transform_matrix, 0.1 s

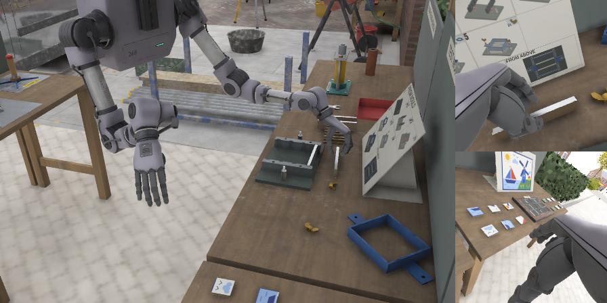R 499 -330 212, 14 2 -99, 73 -68 9, 96, tips 15 -12 123, 26 105 124, 5 106 125, -16 106 122, -40 102 103. L 652 383 61, 16 -32 -93, -90 -44 0, 24, tips 15 -27 124, 22 -66 125, 5 -67 125, -13 -67 122, -32 -67 109. Base. Camera 1292 -936 890, -58 64 -50, 75 66 -3
right matrix: 0.668 0.730 0.141 0.499 0.735 -0.678 0.024 -0.330 0.113 0.088 -0.990 0.212; gripper: 0.096; thumb: 0.015 -0.012 0.123; index: 0.026 0.105 0.124; middle: 0.005 0.106 0.125; ring: -0.016 0.106 0.122; little: -0.040 0.102 0.103
left matrix: 0.415 -0.896 0.158 0.652 -0.835 -0.444 -0.325 0.383 0.361 0.003 -0.933 0.061; gripper: 0.024; thumb: 0.015 -0.027 0.124; index: 0.022 -0.066 0.125; middle: 0.005 -0.067 0.125; ring: -0.013 -0.067 0.122; little: -0.032 -0.067 0.109
base: 0.000 0.000 0.000

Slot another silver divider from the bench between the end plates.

right matrix: 0.668 0.730 0.141 0.499 0.735 -0.678 0.024 -0.330 0.113 0.088 -0.990 0.213
left matrix: 0.416 -0.895 0.159 0.652 -0.835 -0.445 -0.324 0.383 0.361 0.002 -0.933 0.038; ring: -0.012 -0.067 0.122; little: -0.032 -0.068 0.109
